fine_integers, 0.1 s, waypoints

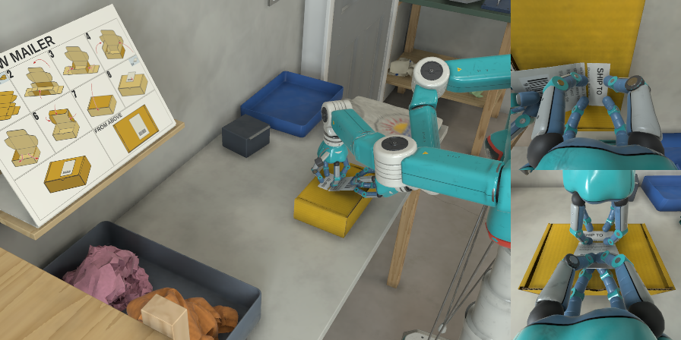R 462 16 902, 90 -12 -42, -39 -66 -64, 2, tips 0 -7 123, 8 0 123, 0 8 123, -8 0 124. L 540 1 885, 0 1 -100, 80 60 1, 35, tips 0 24 123, 24 0 123, 0 -25 123, -24 0 122. Base. Camera 217 1285 1868, 32 -74 -59, -92 -40 1
46201,1613,90206,-21455,10651,-14432,174,0,-728,12307,770,0,12303,0,786,12337,-761,0,12367,54038,110,88507,-14012,-28098,-104,3505,0,2374,12266,2429,0,12293,0,-2471,12309,-2389,0,12232,0,0,0

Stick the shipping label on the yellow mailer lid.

46214,1684,90279,-21339,10645,-14495,27,0,-257,12106,275,0,12000,-100,288,12038,-161,300,12067,53963,200,87740,-13971,-28009,-43,3618,0,2574,12366,2460,0,12304,0,-2504,12332,-2589,0,12332,-37,1,-2
